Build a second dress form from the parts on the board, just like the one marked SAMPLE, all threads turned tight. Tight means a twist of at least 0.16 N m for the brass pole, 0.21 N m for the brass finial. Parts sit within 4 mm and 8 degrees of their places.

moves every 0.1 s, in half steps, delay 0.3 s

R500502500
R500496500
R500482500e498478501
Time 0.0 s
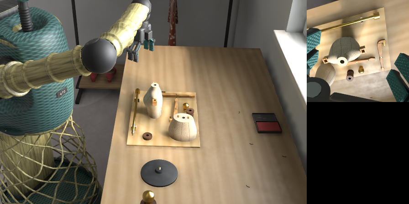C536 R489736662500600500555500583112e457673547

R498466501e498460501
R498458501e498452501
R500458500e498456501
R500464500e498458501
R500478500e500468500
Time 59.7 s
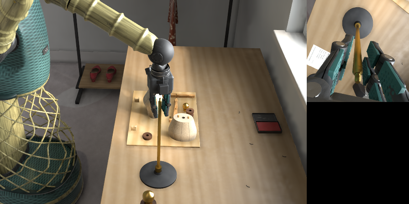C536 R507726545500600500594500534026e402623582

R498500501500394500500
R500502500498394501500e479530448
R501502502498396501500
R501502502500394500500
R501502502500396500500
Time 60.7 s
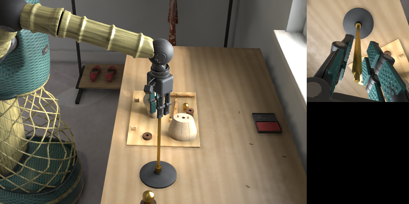C536 R507726545500600500429500570026e391639554

R499502502500396500500
R501500502500394500500e493530475
R500502500500394500500
R500502500500394500500
R499502502498394501500e497526482
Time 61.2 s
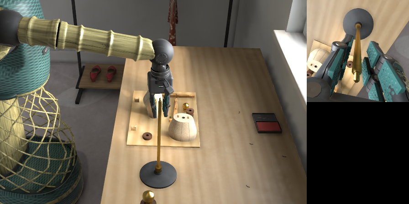C536 R507726545500600500402500478026e389647545

R499500504498398501500e497536476
R501502502500430500500
R500504500500472500500
hold
hold
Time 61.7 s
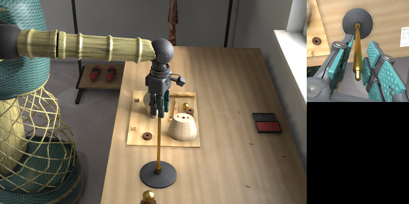C536 R507726545500600500463500407026e388657539

R501500502500502500474
hold
R500502500
hold
R498500501
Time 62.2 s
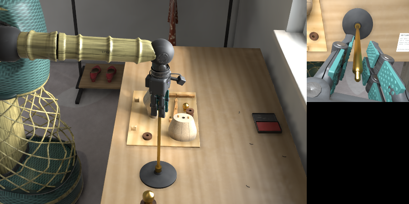C536 R507726545500600500468500405018e388658538

hold
R498500501500502500500
R498500501500534500500
R498500501500576500500e499484511
R498500501500598500500
R500500500500602500500
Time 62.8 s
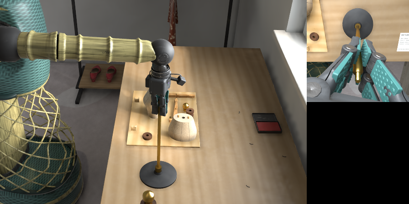C536 R507726545500600500464500407005e388658538

R501500502500602500500e501472518
R498500501500602500500
R498500501500602500500
R498500501500602500500e502468522
R500500500500602500500
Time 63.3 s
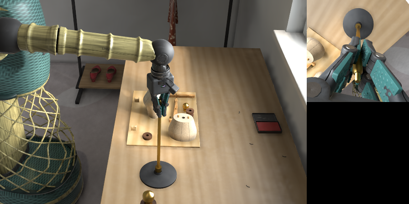C536 R507726545500600500404500471005e388652542

R500500500500602500500
R498500501500602500500e505468530
R499500502500600500500
R500500500500600500500
R500500500500602500500e511464536
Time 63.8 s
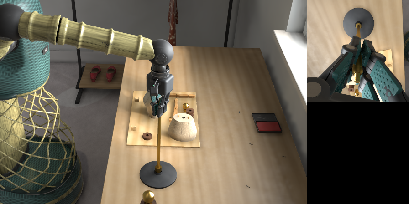C536 R507726545500600500422500563005e389644548

R500500500500602500500
R498500501500602500500
R500500500500602500500e513466546
R501502502500600500500
R498502501500600500500
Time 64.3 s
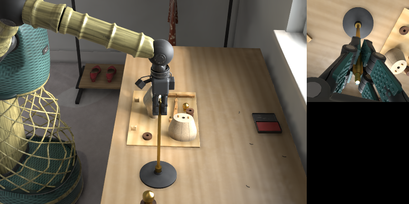C536 R507726545500600500507500600005e392636557

R498502501500602500500e519470553
R501502502499590502500
R500502500501576502500
R500502500500568500500e515484537
R499502502498564501500
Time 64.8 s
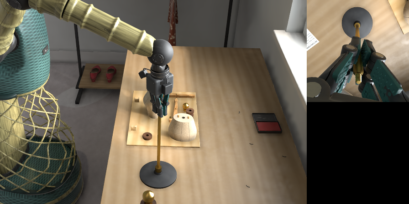C536 R507726545501600500585499552005e396627570

R498500501498542501500
hold
R500500500
hold
R500500500498502501500
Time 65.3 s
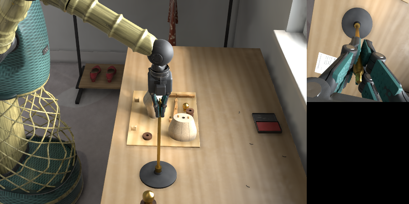C536 R507726545501600500600499503005e400624580

R500500500498516501500
R500500500500530500500
R501500502499526502500
hold
hold
hold
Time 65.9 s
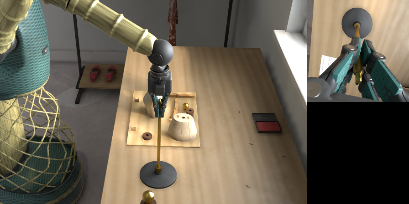C536 R507726545500600500600500493005e401623582

R500500500500516500500
R498500501500530500500e504494515
R499500502500538500500
R499500502500536500500
R501500502500522500500
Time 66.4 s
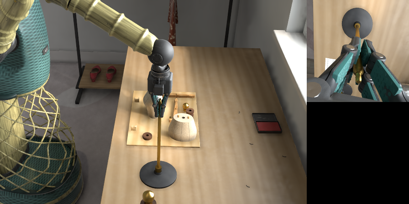C536 R507726545500600500599500483005e402623584

hold
hold
R501500502500502500534
hold
R498502501
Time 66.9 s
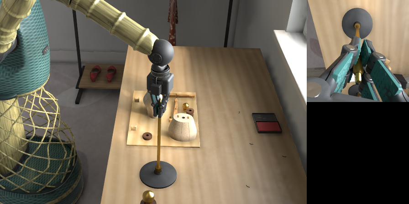C536 R507726545500600500592500462005e404622587

hold
hold
hold
hold
R499472502500500500515
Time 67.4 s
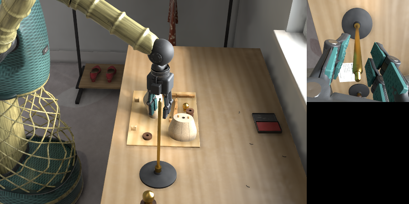C536 R507726545500600500592500461040e404622587

R501444502e483482505
R499422502e479480508
R500418508502502499500e480480510
R509424533513510494500e476482503
R520444561526518488500e472486491
